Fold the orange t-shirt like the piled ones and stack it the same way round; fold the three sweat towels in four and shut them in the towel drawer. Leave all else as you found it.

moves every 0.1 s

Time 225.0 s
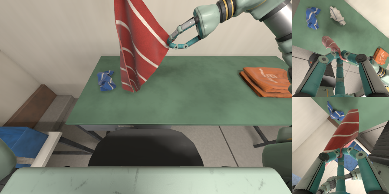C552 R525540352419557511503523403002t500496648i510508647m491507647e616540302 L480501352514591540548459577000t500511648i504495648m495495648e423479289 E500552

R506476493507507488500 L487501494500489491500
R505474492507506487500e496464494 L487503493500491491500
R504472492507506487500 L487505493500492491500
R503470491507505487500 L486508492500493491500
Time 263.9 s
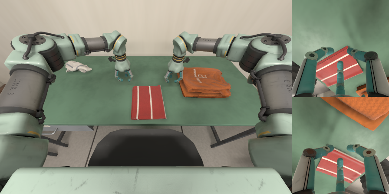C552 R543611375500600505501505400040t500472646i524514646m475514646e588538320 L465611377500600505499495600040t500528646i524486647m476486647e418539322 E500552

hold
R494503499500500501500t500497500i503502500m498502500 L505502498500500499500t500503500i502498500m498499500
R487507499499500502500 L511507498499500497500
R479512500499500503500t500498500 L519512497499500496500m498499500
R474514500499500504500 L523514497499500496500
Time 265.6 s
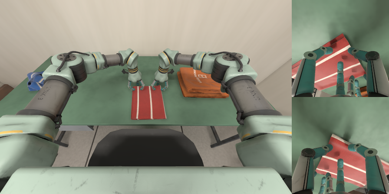C552 R522632376491600501501501400046t500469646i527516646m473516646e574554325 L484632375509600501499499600046t500531646i527485647m473485647e430555325 E500552

R499514498499500499500 L501514499499500501500
R499511498 L500511499
R499507499500500499500
hold
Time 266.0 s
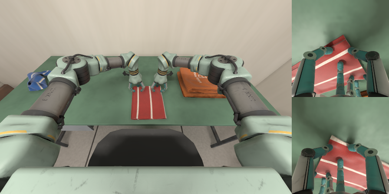C552 R522636376492600500501500400046t500469646i527516646m474516646e572557326 L484636376508600500499500600046t500531646i527485646m473485647e432558326 E500552

hold
hold
Ri500499501m499500501
Rt500503501i498498501m503498501 L501503499t500496501i498501501m505502500
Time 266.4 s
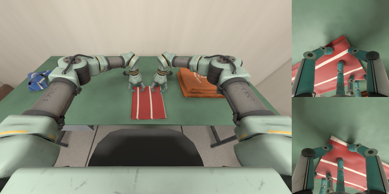C552 R522636376492600500501500400046t500469646i527516646m473516647e572557326 L484636376508600500499500600046t500531646i527485646m473485647e432558326 E500552

Rt500504500 Li497502501
R499502498t500505500i497497501m505497500 L501503498t500495500m505503500
R499503497t500506500i496497500m506496499 Lt500493499i497502500m506503499
Ri496497500m506496499 L501503498i497502500m506503499
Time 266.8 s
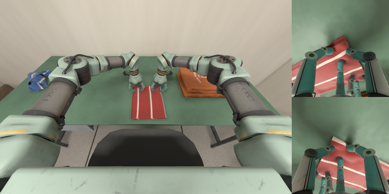C552 R521636376492600500501500400036t500475647i523513646m477513647e572557326 L484636376508600500499500600035t500524647i524486646m478488647e433558326 E500552

R499503497t500505500i496498500m506497499 L502503497t500494500i497502501m506503500
R499502497t500506500i496498501m506497500 Lt500495500i497502501m505503500
R499502496499500501500 L502503496t500495500i497502501m505503500
Rt500506500i496498500m506497499 L502503497t500494499i497501500m506503499
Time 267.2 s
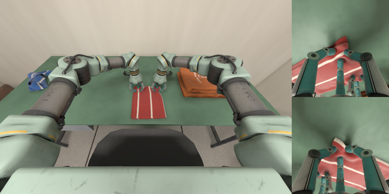C552 R521636376492600500501500400027t500480647i519511647m480511648e572557326 L485636376508600500499500600026t500519647i520489646m482490648e433558326 E500552

R499503496t500506500i495497500m507496499 L502503497500500499500t500494500i496501501m506504499
Rt500506500m507496499 L502503497t500494500i497501501m507504499
R499503496500500500500i496497500m503499499 L502503496t500494500i497501501
Rt500501499i495497500 L501503496t500493499i496502500m507504498
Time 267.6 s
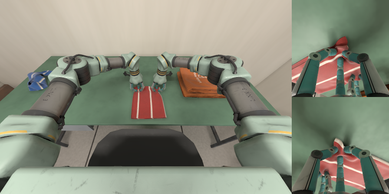C552 R520636375491600500501500400020t500484648i515509647m482510648e572557326 L485636375509600501499499600017t500513648i518491646m486492648e432558326 E500552

Ri495497500 L501503496t500493499i496502500m507504498
R499503497i495497500 Lt500499499i496502500m507504499
Ri495497499 Lt500500499i496502500m506503499
R499502497499500501500i495497499 L501503497499500499500i495502500m506504499
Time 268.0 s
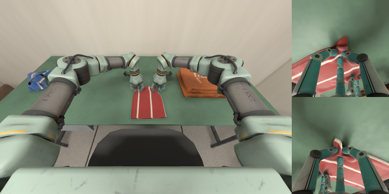C552 R520636375491600500501500400018t500483647i511507647m482510647e572557326 L485636375509600501499499600012t500513647i515492647m490495648e432558326 E500552

Ri495497499 Lt500493497i493503497m509505495
Lt500480489i478511486m524513482
Rt500507497i493495496m509496496 Lt500469480i466518472m536520466
Rt500520490i478487484m524487485 L500502497500501499500t500468476i467518469m538522461
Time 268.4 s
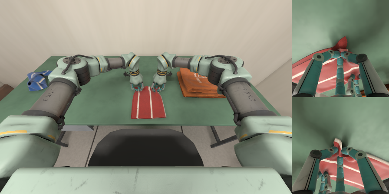C552 R520636375490600500501500400014t500484647i509506647m484509647e572557326 L486636375510600500499500600003t500509646i509496644m492495646e432558326 E500552

Rt500530481i467480469m536480471 Lt500469477i469517471m537522462
R501502498500500501500t500531478i464479464m537479467
R501502498t500529479i465479465m535481469
Ri466479466
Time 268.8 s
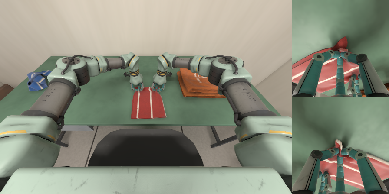C552 R520636374489599500501500400007t500488645i507505645m488506645e573557325 L486636374511599500500500600003t500509646i509496643m493495646e431558326 E500552

L499502498
Rt500528480
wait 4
R501497498501500500500 L499497497501500499500
R501493497502500501500 L499493496502500499500
